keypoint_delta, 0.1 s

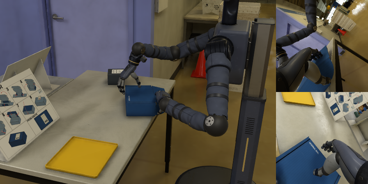R -33 689 1675, 25 96 7, -90 26 -35, 80, tips 15 -1 124, 21 94 126, 4 94 126, -13 95 122, -27 95 107. L 127 757 1609, -26 76 59, -22 55 -80, 81, tips 15 1 124, 21 -95 125, 4 -95 125, -12 -94 122, -27 -95 107. Base. Camera 1572, 0 39 92, 100 -1 0

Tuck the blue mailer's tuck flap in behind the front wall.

R490501490511495499500502510t500500500i500500500m500500500r500500500 L500501501501499502499505496t500500500i501502500m500500500r500500500l500500500
